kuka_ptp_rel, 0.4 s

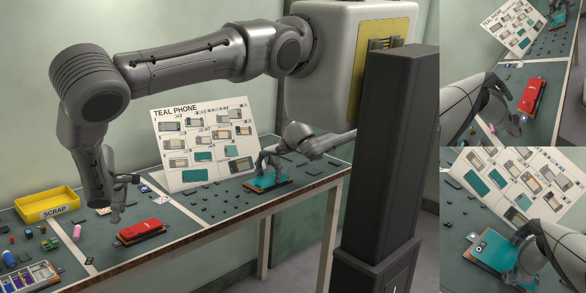R joints 12 43 -75 120 -17 -77 89, 399 -153 33, 2 0 -100, 100 -4 2, 64, tips 12 11 134, 25 91 135, 7 91 135, -11 44 71. L joints 7 90 -64 107 -22 5 80, 396 444 96, -1 0 -100, -77 64 1, 20, tips 15 -25 122, 17 -76 124, 7 -47 80, -11 -43 71. Torso joints 899. Base. Camera -518 901 697, 69 -62 -37, -66 -75 2

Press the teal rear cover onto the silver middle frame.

R: GRIP(52.6)
R: SET_thumb({thumb_x 1.2, thumb_y 6.1, thumb_z -0.1})
R: SET_index({index_x 0.1, index_y -8.2, index_z 0.0})
R: SET_middle({middle_x 0.1, middle_y -2.3, middle_z 0.2})
